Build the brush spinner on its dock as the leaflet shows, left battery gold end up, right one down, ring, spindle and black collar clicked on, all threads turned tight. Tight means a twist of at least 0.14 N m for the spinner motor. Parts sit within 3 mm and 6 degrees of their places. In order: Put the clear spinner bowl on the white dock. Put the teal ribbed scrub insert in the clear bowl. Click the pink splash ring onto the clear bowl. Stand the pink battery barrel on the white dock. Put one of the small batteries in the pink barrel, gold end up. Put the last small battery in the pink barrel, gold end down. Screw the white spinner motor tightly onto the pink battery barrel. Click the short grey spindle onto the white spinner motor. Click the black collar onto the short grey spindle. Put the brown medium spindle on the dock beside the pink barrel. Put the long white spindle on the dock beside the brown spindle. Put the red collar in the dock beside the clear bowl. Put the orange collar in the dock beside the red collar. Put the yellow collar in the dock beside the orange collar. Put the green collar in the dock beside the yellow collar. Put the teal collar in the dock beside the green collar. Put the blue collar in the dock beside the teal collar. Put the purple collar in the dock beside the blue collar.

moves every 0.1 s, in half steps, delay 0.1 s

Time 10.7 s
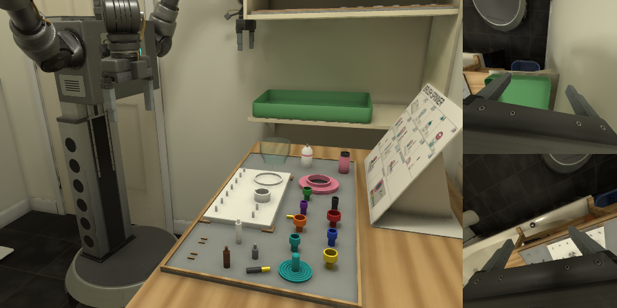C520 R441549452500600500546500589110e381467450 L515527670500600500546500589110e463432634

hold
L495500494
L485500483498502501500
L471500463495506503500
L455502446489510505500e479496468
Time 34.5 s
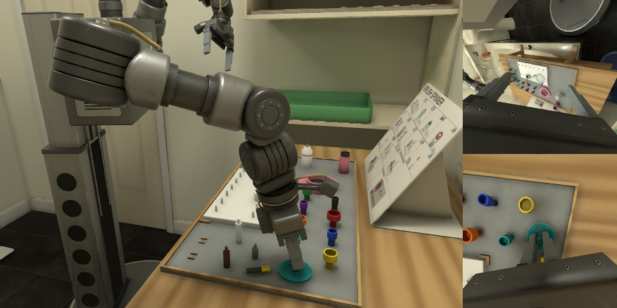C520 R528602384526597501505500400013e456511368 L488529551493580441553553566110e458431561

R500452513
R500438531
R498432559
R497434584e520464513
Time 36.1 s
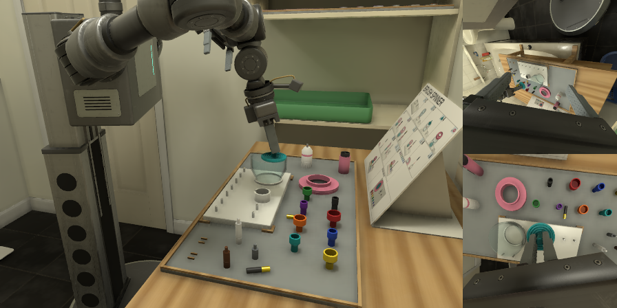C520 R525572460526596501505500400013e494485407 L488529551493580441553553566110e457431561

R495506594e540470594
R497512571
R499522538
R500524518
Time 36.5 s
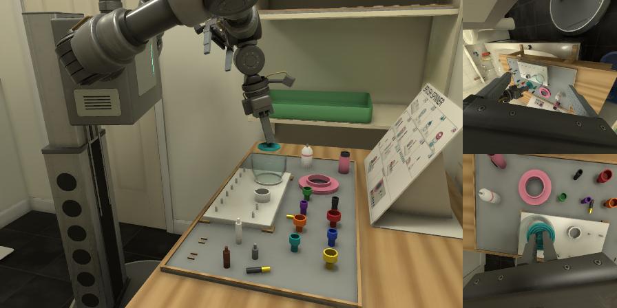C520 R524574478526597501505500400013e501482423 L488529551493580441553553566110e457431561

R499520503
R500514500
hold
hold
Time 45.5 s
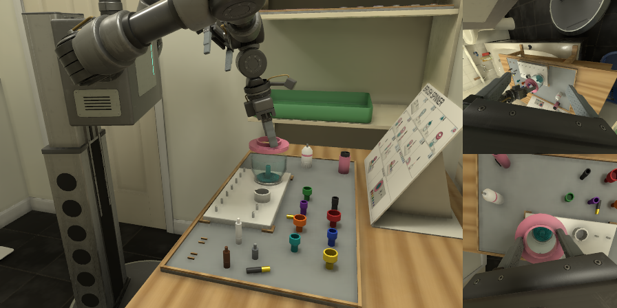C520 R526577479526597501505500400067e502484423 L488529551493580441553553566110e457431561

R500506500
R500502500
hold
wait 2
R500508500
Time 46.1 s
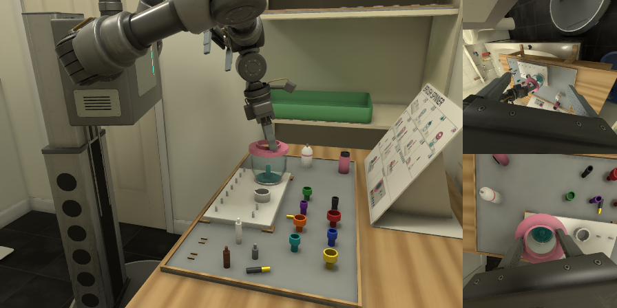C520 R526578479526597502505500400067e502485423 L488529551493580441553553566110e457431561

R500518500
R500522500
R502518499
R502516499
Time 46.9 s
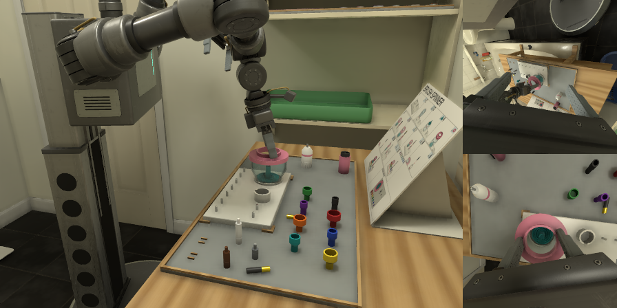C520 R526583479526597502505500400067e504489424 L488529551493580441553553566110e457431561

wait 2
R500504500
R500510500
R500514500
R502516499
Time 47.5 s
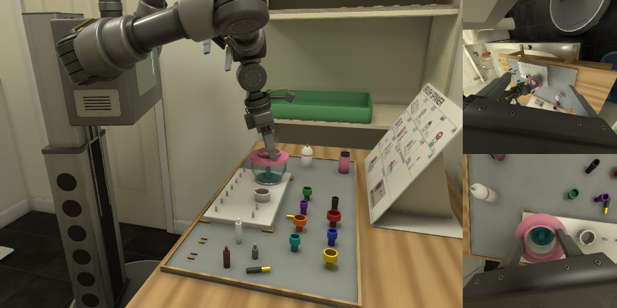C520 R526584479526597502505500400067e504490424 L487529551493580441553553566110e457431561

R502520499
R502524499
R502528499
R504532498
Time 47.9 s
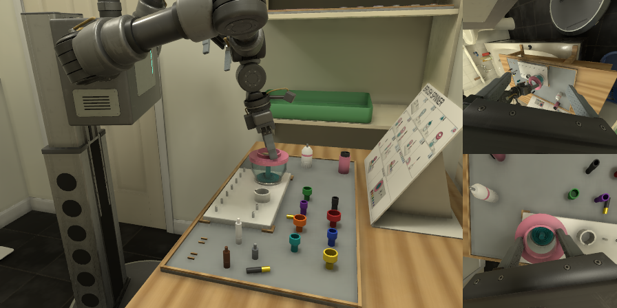C520 R526584479527596501505500400067e504490424 L487529551493580441553553566110e457431561

R504538498
R504540500
hold
hold
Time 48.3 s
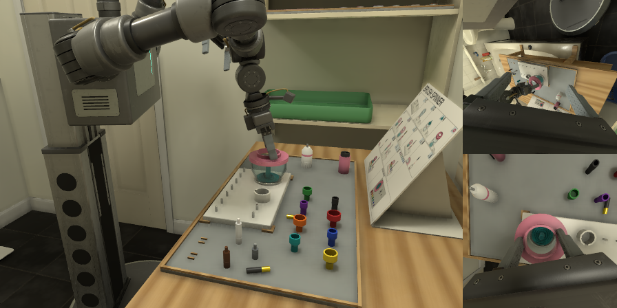C520 R526584479527596501505500400067e504491424 L486529551493580441553553566110e458431561

hold
R504532500
R502522499
R502514499
R500504500
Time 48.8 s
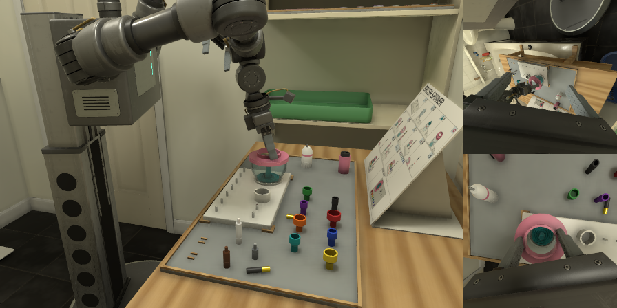C520 R526584479527596501505500400067e504490424 L487529551493580441553553566110e457432561

R500496500
R498488501
R498486501
hold
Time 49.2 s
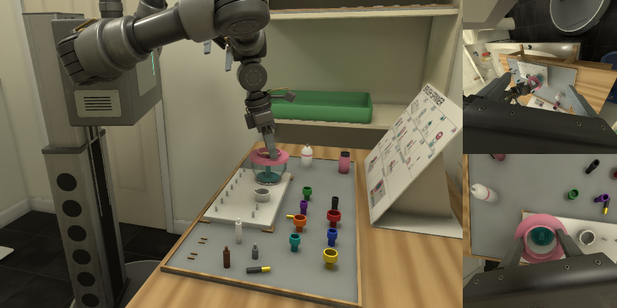C520 R526583479526597502505500400067e504489424 L488529551493580441553553566110e457431561

hold
hold
hold
R500504500
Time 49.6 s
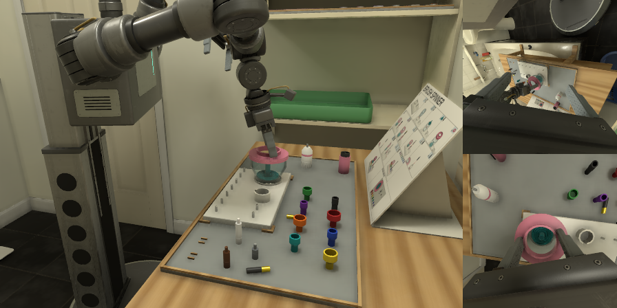C520 R526582479526597502505500400067e503489423 L488529551493580441553553566110e457431561

R500506500
R500508500
R500508500
hold
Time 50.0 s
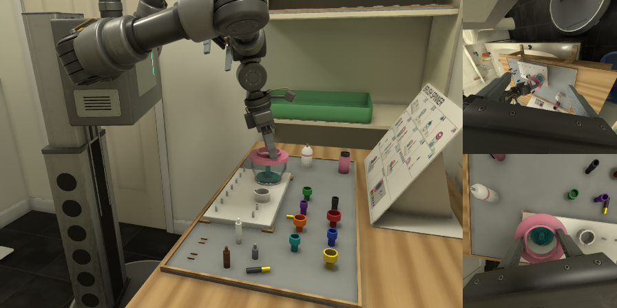C520 R526584479526597502505500400067e504490424 L488529551493580441553553566110e457431561

R498502501500500500511
hold
hold
hold
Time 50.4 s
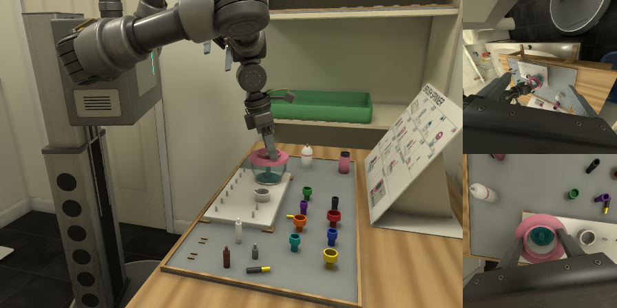C520 R526584479526597502505500400078e504490424 L488529551493580441553553566110e457431561

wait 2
R507494501
R515486504
R537482511e501486515
R557482521e506488530
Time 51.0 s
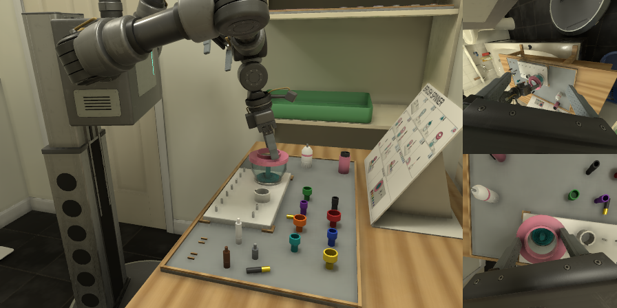C520 R528582479526597502505500400078e504489425 L488529551493580441553553566110e457431561

R584488530
R604496538500500500476
R618502539
R621504540
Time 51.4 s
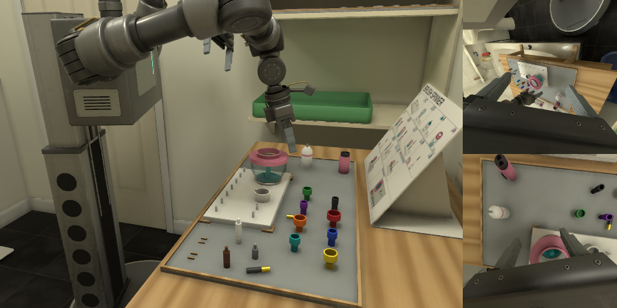C520 R545581485525597501505500400078e507490434 L488529551493580441553553566110e457431561

R623506541
R622506542
R616508540
R605512535
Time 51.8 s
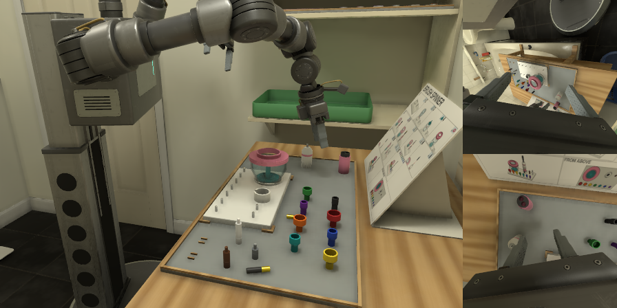C520 R569582493525597501505500400054e511497453 L488529551493580441553553566110e457431561

R581518529
R556522519
R530524510
R513526503
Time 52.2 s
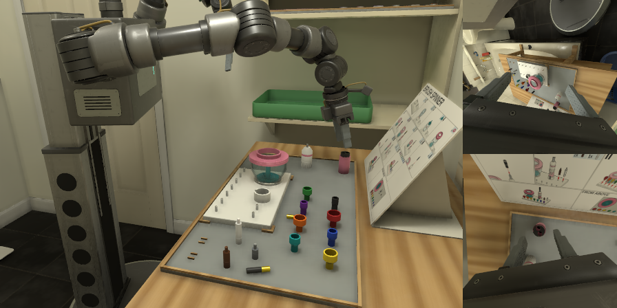C520 R583585498525597501505500400054e511505470 L488529551493580441553553566110e457431561

R503522501
R502514499
R500506500
hold
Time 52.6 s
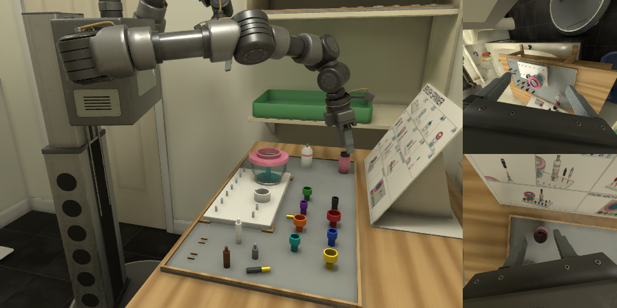C520 R584589499526597501505500400054e511508471 L488529551493580441553553566110e457431561

hold
hold
R500500500
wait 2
R500518500
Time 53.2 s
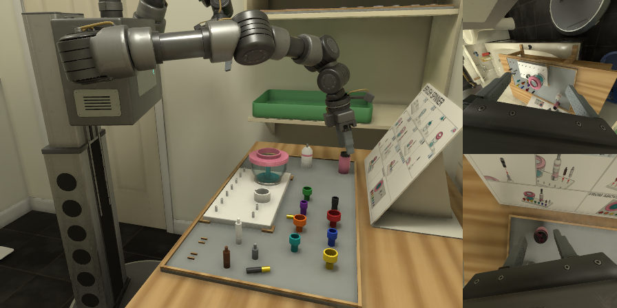C520 R584589499526597501505500400054e512508471 L488529551493580441553553566110e457431561

R500536500
R500544500
R501536502
R500530500
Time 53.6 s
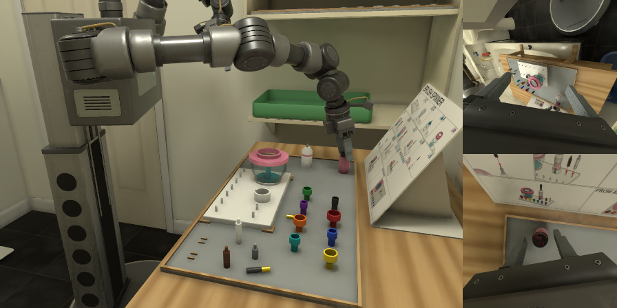C520 R584596499526597501505500400054e512513472 L488529551493580441553553566110e457431561

R500520500
R500512500
hold
R500500500
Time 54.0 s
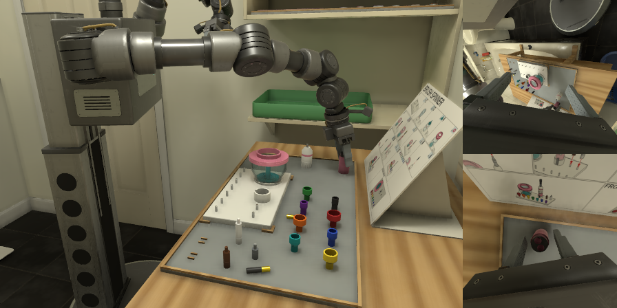C520 R584599499526597501505500400054e512515472 L488529551493580441553553566110e457431561

R500500500500500500472
hold
hold
hold
hold
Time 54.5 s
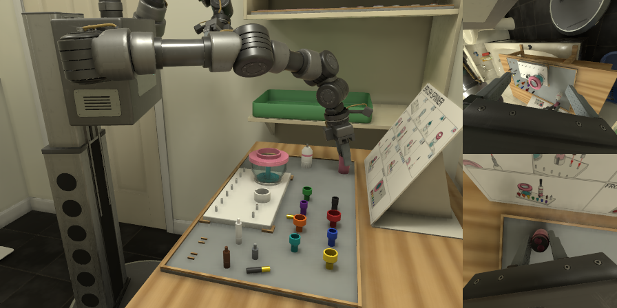C520 R584599499526597501505500400031e512515472 L488529551493580441553553566110e457431561

hold
R500500500500500500494
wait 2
R500488500500498500500
R496474497500496500500
R487458484500490500500
R473452469499484503500
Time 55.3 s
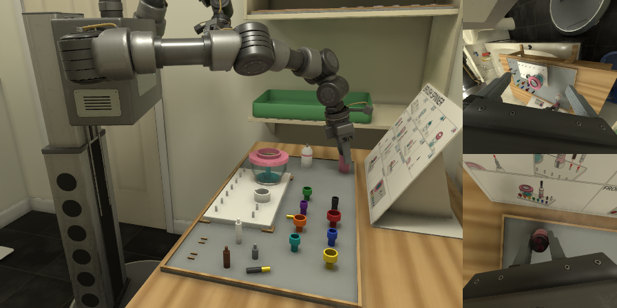C520 R584596499526597502507500400030e512511469 L488529551493580441553553566110e457431561

R455452442499474503500e499424391
R437456424499466503500e491426366
R423462409500460504500e479430354
R417464405500454504500e468444355
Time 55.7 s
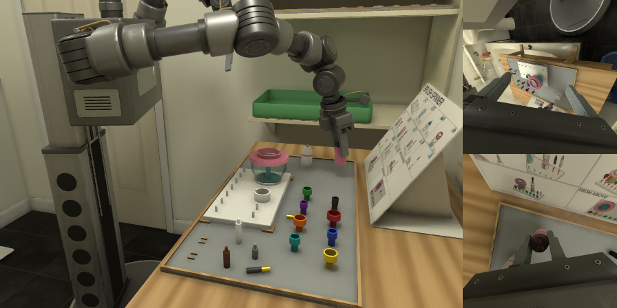C520 R575587487524597505525499403030e511497444 L488529551493580441553554566110e457431561

R409470407500452504500e456448363
R403476412500450504500e448458369
R395480419499448503500
R389486426501448502500
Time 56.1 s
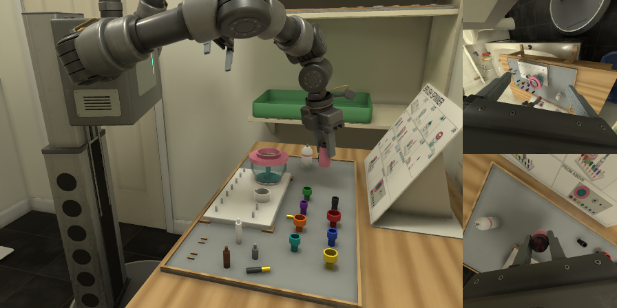C520 R557582469520597512554499416030e501488418 L488529551493580441553554566110e458431561

R383490436501450502500
R379496442503452501500
R382498452503456501500e429512402
R391502456502462499500
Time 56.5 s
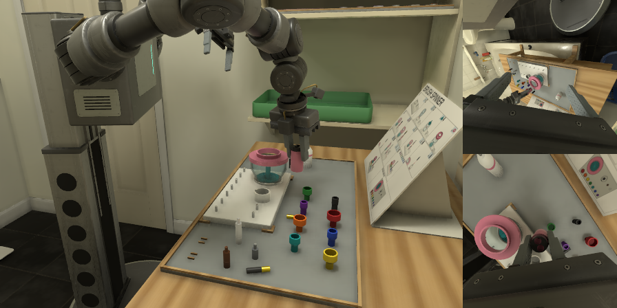C520 R535580457515597519579500438030e487487397 L488529551493580441553554566110e457431561

R411508466502470499500
R437516476502478499500
R464522487501486502500
R484526495499492503500
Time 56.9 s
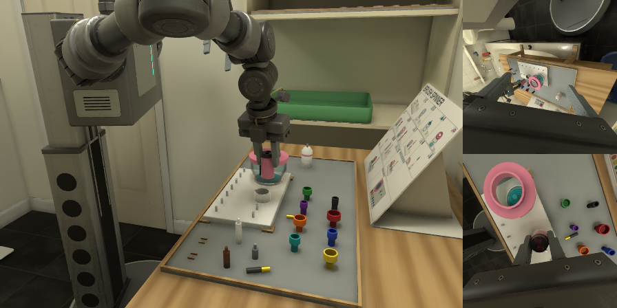C520 R519581450513597523589499454030e479490387 L487529551493580441553553566110e457431561

R496522500
R498514501
R499506498
hold
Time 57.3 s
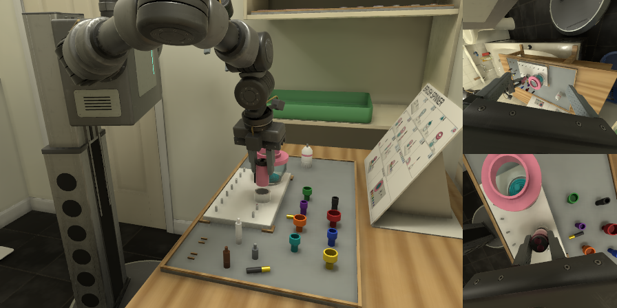C520 R518585450511597523590500457030e480492387 L488529551493580441553553566110e457431561

hold
hold
hold
R501508502
R500518500502498499500
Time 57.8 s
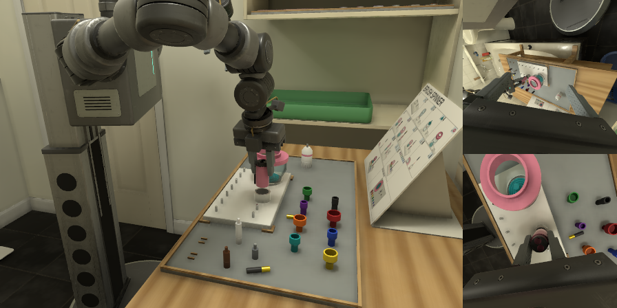C520 R518586450511597523590500456030e480493387 L488529551493580441553553566110e457431561

R498522501
R500520500
R501516502
R500516500
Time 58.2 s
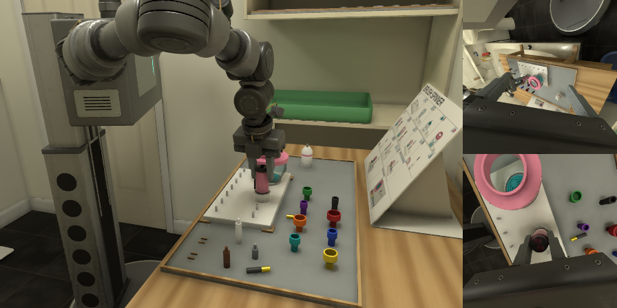C520 R518590450511597524590500457030e481495387 L488529551493580441553553566110e457431561

hold
R500504500
hold
hold
hold
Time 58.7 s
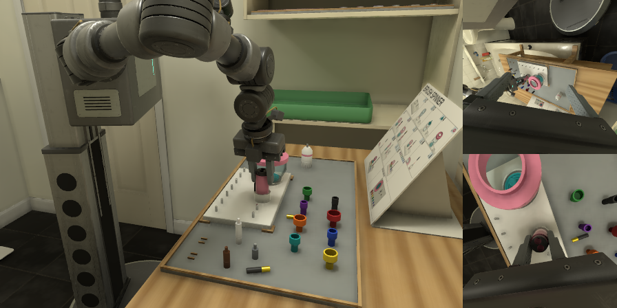C520 R518591450511597524590500457030e481496387 L488529551493580441553553566110e457431561

hold
R500508500
R500516500
R500522500
R500520500
hold
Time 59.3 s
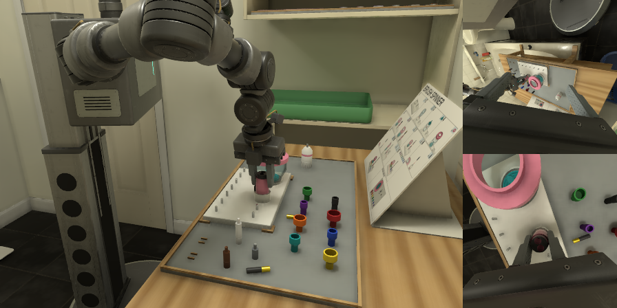C520 R518594450511597524590500457030e482499387 L488529551493580441553553566110e457431561

R498504501
hold
hold
R500500500500500500511
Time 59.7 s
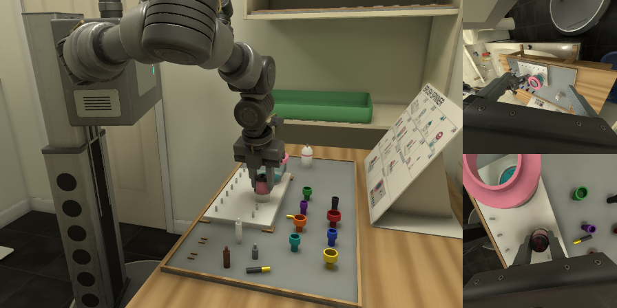C520 R518595450511597524590500457030e482499387 L488529551493580441553553566110e457431561

hold
hold
hold
hold
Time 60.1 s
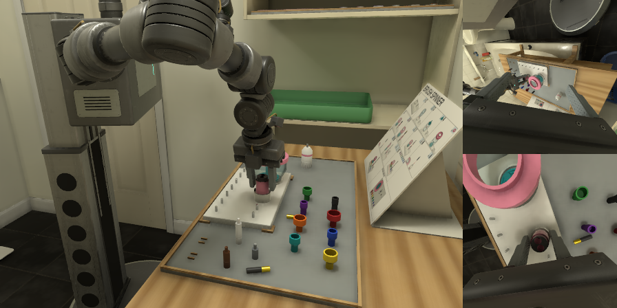C520 R518595450511597524590500457041e482499387 L488529551493580441553553566110e457431561

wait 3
R500488500
R500474500
R500460500500502500500
R498454501499508503500
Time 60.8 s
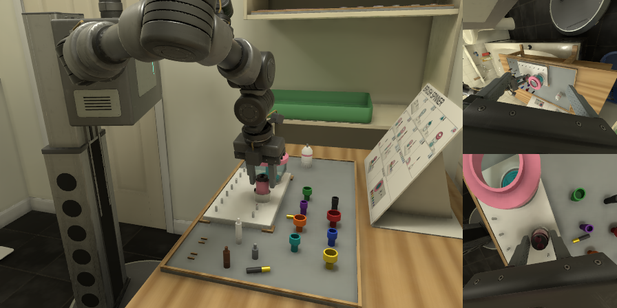C520 R518591450511597524590500457041e481497387 L488529551493580441553553566110e457431561

R501460497500520504500
R506470495502536508500
R510484488503554510500
R513490485504570513484
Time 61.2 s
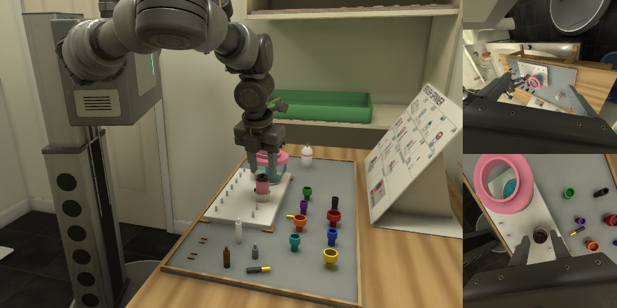C520 R519585449512597522579504438041e480493386 L488529551493580441553553566110e457431561

R511494481504580513500
R513494480505582515500
R512496483506584513500e501498502
R512498483506586513500e501496502
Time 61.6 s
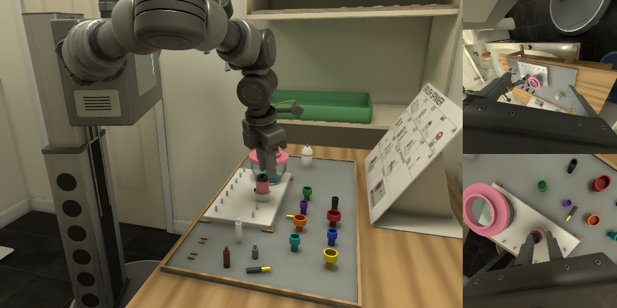C520 R521584445514597518534513407025e479494386 L488529551493580441553553566110e457431561

R512500483506586513500e500496500
R512502483508584512500e501502502
R511504486507584510500
R509506487506586508500
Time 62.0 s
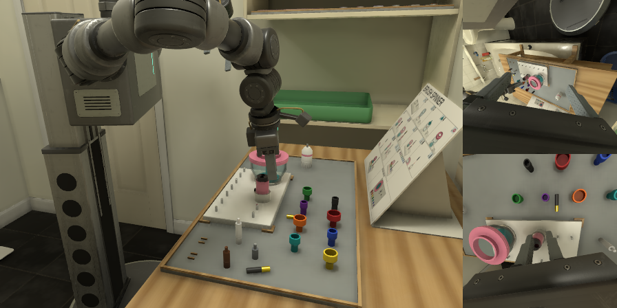C520 R523584442515598515477518404025e479494386 L488529551493580441553553566110e457431561

R510506488508586507500
R509508487509586509500
R510510488511586508500e506508504
R508512489510586506500e506506504
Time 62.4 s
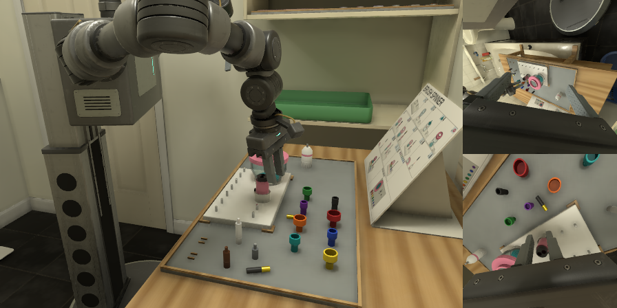C520 R525586440517598511427520435025e480496386 L488529551493580441553553566110e457431561

R506512490509584504500e506506504
R506514490509584504500e504508500
R506512490511586504500
R506514490513586503500
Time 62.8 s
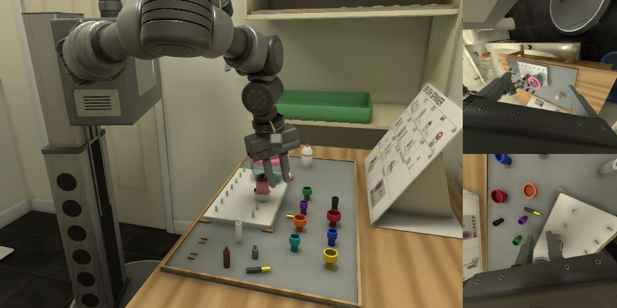C520 R527588438519598507403520487025e481497387 L488529551493580441553553566110e457431561

R506512490512584501500
R506514490512586501500
R506512490512586501500e506506504
R508514489513586500500e507506505
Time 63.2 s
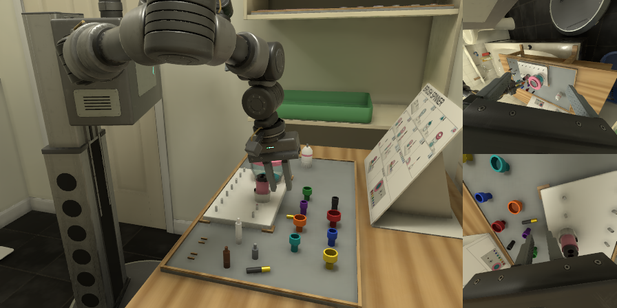C520 R528591436521598503412518544025e482500387 L488529551493580441553553566110e457431561

R508514489513584498500
R507514492514584497500
R507516492514586497500
R506518490513584496500
